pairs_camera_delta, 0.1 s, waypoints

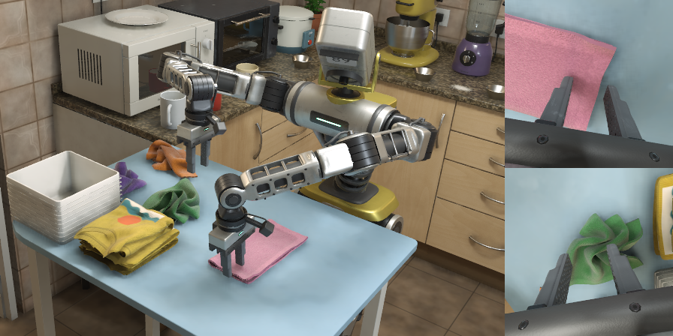R -139 -9 1650, -6 89 46, -59 34 -74, 42. L -43 226 1485, 2 84 54, -59 45 -68, 38. Base. Camera 906, 6 -89 -46

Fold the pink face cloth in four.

R: position x=+0 y=+0 z=+0 | L: position x=+0 y=+1 z=+2 | base forward=+0 left=+0 turn_left=+0.0
